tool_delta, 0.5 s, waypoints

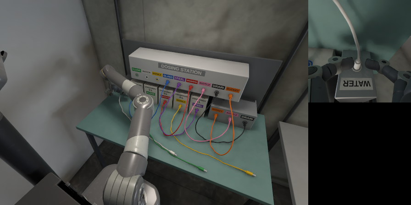R -285 760 1030, 9 90 42, -94 -5 32, 21, tips 0 -23 158, 30 122 159, 0 21 159, -30 118 163. Base. Camera 1648, -1 65 76, 100 2 0

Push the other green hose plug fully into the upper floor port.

R527447441506501515499t500499500i500503498m500500501r500506495 B500500499
